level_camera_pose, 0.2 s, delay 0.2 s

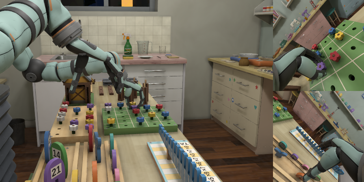R -90 136 624, 0 100 0, 99 0 15, 81, tips 13 -10 103, 18 89 104, 3 90 105. L -9 310 1098, 0 100 -1, -96 0 -28, 22, tips 11 -22 105, 20 -56 105, 5 -56 105. Base. Camera 334, 0 22 98, 100 0 0
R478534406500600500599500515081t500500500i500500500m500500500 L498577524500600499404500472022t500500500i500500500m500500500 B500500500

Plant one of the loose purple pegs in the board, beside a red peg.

L498577524500600499404500472029t500505500i500494500m500495500
